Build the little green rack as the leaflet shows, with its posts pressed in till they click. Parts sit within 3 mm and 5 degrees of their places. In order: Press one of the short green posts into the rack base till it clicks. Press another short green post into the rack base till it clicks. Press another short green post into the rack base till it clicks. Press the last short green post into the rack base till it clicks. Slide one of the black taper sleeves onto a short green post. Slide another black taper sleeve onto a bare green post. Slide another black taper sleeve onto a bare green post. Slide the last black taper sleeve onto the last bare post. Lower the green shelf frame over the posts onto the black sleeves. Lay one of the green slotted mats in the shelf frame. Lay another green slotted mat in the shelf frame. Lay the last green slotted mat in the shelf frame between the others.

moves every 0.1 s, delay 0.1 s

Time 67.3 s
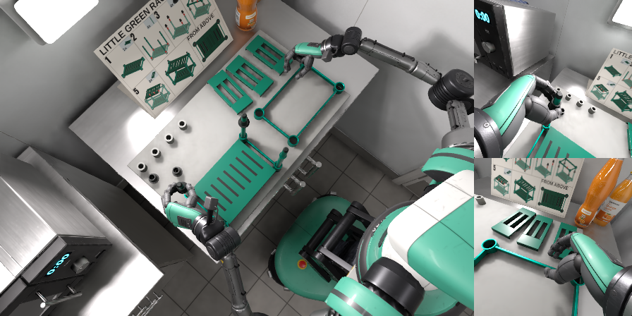C576 R546752390472590467424500565028t515526624i524568625m506568625r490541566l479539559e657720357 L461720282490566574599504510022t515472624i523436625m507435626r490457556l478458551e515743186

Lt500505500i500494500m500493500r500501501l500501501
Lt500505500i500494500r500503503
Lt500504500r500502506l501502505
Lr500501504l501501504
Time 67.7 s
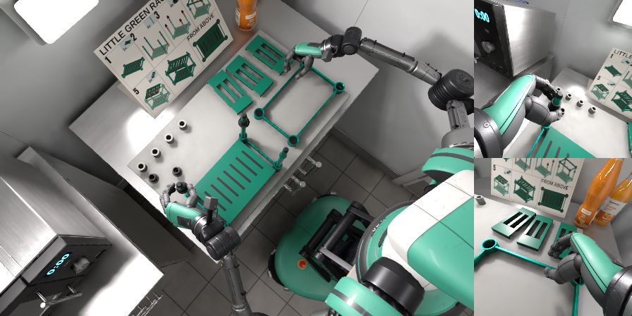C576 R546752390472590467424500565028t515526624i524568625m506568625r490541566l479539559e657720357 L460721282490566574599504510032t515476624i523430625m507429626r490459557l478459551e515743186

Li500499500r500500503l501502504
Lt500503500i500498500m500498500r500499504l500500504
L501498499i500498500
L501494494r500500502l500500503
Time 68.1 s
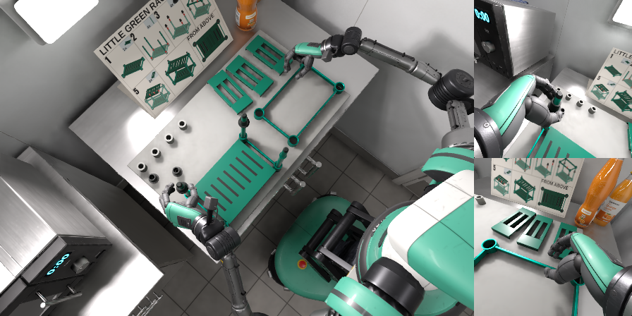C576 R546752390472590467424500565028t515526624i524568625m506568625r490541566l479539559e657720357 L460721282490566574599504510036t515479624i524427625m507427626r490460563l479461557e515743186

L500489489500501500500r500500502
L493487483r500501501
L485487479500502500500
L475493480499503499500
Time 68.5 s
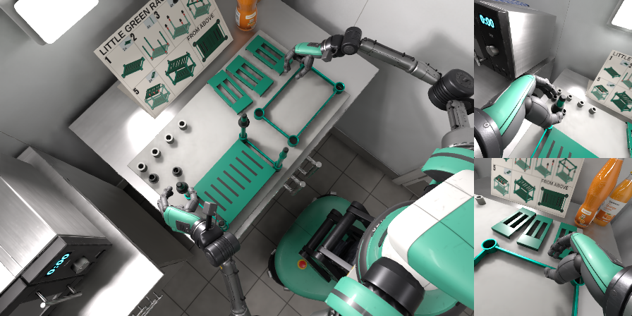C576 R546752390472590467424500565028t515526624i524568625m506568625r490541566l479539559e657720357 L460717278491566574599504509040t515481624i524426625m507426626r490459566l479461560e515741184

L467502485499504499500
L466515497499504500500
L470527509499504500500
L475535519499504500500
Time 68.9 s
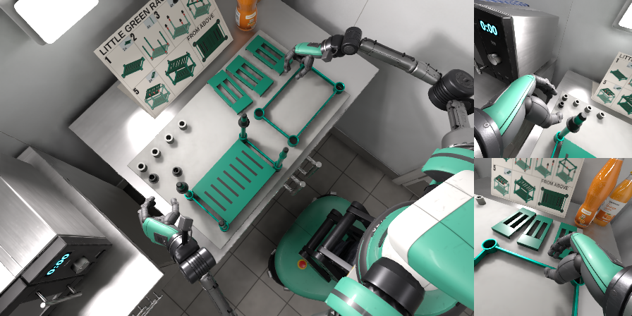C576 R546752390472590467424500565028t515526624i524568625m506568625r490541566l479539559e657720357 L448718272495567574600503504040t515481624i524426625m507426626r490460566l479461560e514739182

L478539524499504499500
L479542527499504500500
L480542527499504500500
L481540526499503500500
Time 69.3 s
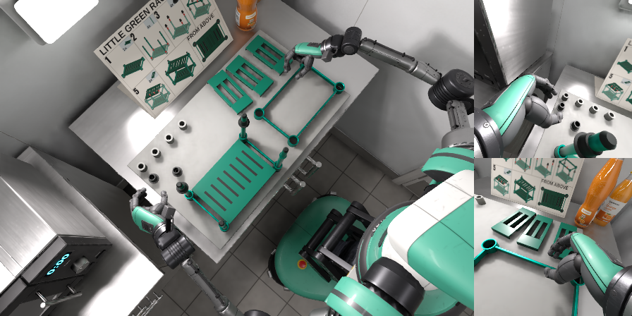C576 R546752390472590467424500565028t515526624i524568625m506568625r490541566l479539559e657720357 L438734281501569573600502497040t515481624i524426625m507426626r490460566l479461560e513742189

L482537524499503500500
L486529519499502500500
L491519513499501500500
L496509507
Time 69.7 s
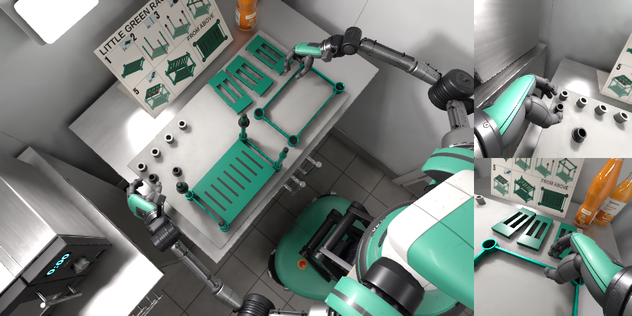C576 R546752390472590467424500565028t515526624i524568625m506568625r490541566l479539559e657720357 L430749290505570571600501493040t515481624i524426625m507426626r490460566l479461560e513743199

L500503502500500500500
L501500501
hold
Lt500497500i500502500m500503500
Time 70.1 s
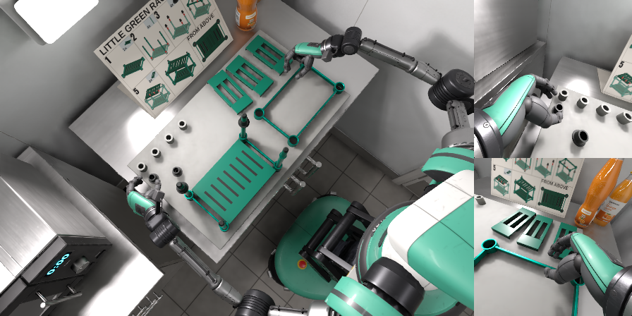C576 R546752390472590467424500565028t515526624i524568625m506568625r490541566l479539559e657719357 L429752292505570571600501492040t515481624i524426625m507426626r490460566l479461560e513743201

L500502501i500501500m500502499
L500506502t501493499i500504500m499504499r500500499l500499498
L500511505500500501500t500499500i500501500m500501500r500500501l501500500
L500514507t500496500i500502500m500503500r499500500l501500500
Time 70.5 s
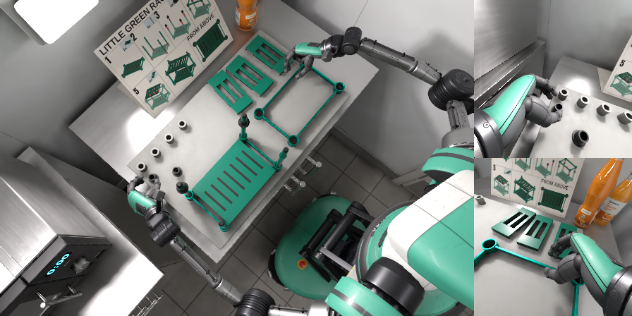C576 R546752390472590467424500565028t515526624i524568625m506568625r490541566l479539559e657720357 L429754293505570571600501492032t515476624i524429625m506429625r490460565l478461559e513743201

L501515507t500501500m500500501r500500501l500500501
L501514506t500499500i500502500m500502500
L501510505t500496500i500505500m500505500
L500506503t500496500i500505500m500506500
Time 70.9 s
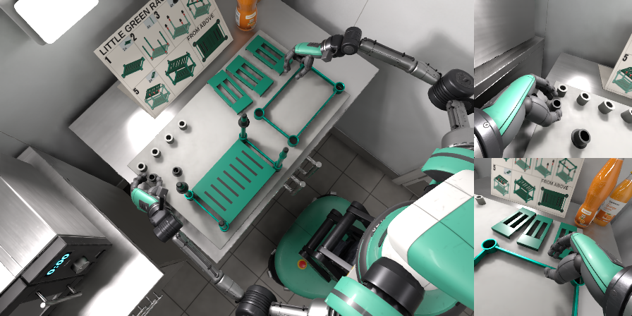C576 R546752390472590467424500565028t515526624i524568625m506568625r490541566l479539559e657720357 L429760296505570571600501492029t515475624i524431625m506431625r490460566l479461560e514745204

Lt500496500i500505500m500505500
Lt500496500i500505500m500505500
L500500500t500501500i500505500m500501500
Li500506500
